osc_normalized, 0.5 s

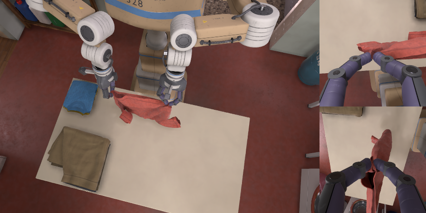R 454 -98 477, 18 1 -98, -98 1 -18, 0, tips 0 -8 148, 0 7 149. L 455 127 479, 34 -3 -94, -9 -100 -1, 0, tips 0 9 146, 0 -8 147. Base. Camera 699 132 1263, -27 -4 -96, -18 98 0

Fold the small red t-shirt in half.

[0.017, 0.062, -0.002, -0.010, 0.003, 0.000, 1.00, 0.000, 0.000, 0.000, 0.000, 0.000, 0.000, 0.018, 0.062, -0.013, -0.010, 0.003, 0.000, 1.00, 0.000, 0.000, 0.000, 0.000, 0.000, 0.000, 0.258, 0.663, 0.088]
